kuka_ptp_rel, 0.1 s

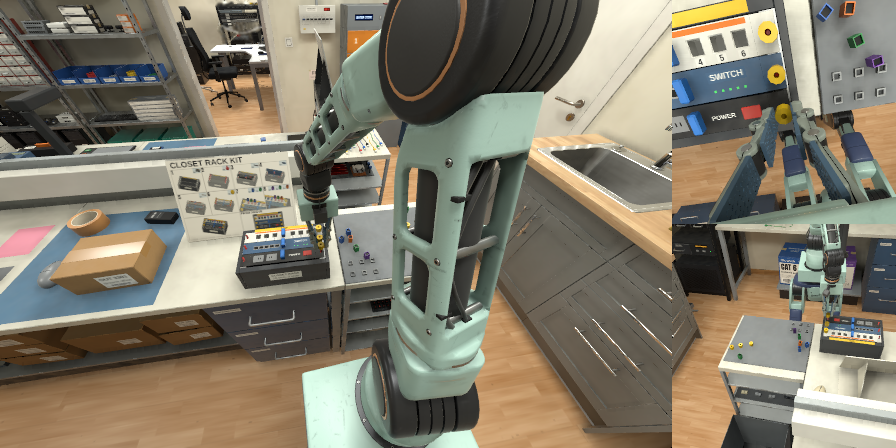R joints 7 16 20 119 -8 46 -163, 425 76 154, 0 0 -100, 2 -100 0, 19. Torso joints 400. Base. Camera -1 119 677, 67 -14 -72, -21 -98 0

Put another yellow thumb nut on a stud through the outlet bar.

PTP_REL {A1 0.23, A2 0.41, A3 0.38, A4 0.10, A5 -0.47, A6 -0.38, A7 -1.84}
GRIP(0.0)
